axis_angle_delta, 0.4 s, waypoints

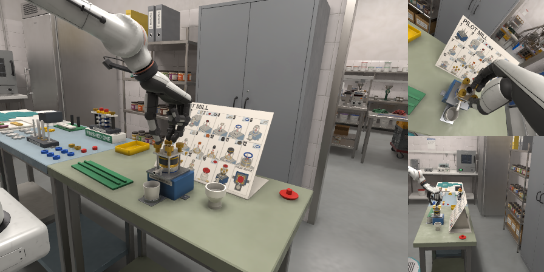R 500 -151 191, 0 -2 -100, 100 -10 0, 28, tips 21 42 176, 33 91 178, 9 91 178, -14 57 94, -30 56 85. Base. Camera 3 -631 371, 80 55 -25, 57 -82 5

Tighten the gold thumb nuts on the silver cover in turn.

position: -0.1 0.8 -0.1; rotation: 0.02 0.00 1.00 24.6; thumb: 0.0 0.0 0.0; index: 0.0 0.0 0.0; middle: 0.0 0.0 0.0; ring: 0.0 0.0 0.0; little: 0.0 0.0 0.0
base: 0.0 0.0 0.0
